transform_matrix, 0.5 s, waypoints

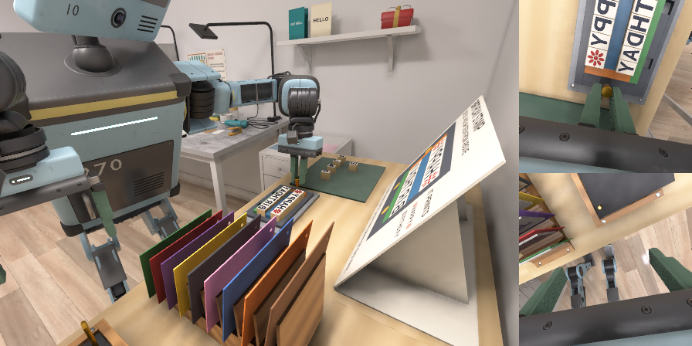R 407 -159 161, -1 0 -100, 0 -100 0, 110. L 371 365 55, 3 -11 -99, -98 -22 0, 13. Base. Camera 785 -124 366, -70 59 -41, 67 74 -7
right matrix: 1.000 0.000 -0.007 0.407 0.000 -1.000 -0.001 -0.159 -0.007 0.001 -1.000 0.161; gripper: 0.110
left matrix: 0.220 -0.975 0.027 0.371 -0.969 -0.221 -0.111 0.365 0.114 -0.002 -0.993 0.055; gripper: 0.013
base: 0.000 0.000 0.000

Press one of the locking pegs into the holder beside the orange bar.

right matrix: 1.000 0.000 -0.006 0.406 0.000 -1.000 -0.001 -0.158 -0.006 0.001 -1.000 0.161
left matrix: 0.201 -0.973 0.116 0.370 -0.887 -0.231 -0.401 0.371 0.416 -0.023 -0.909 0.031; gripper: 0.000
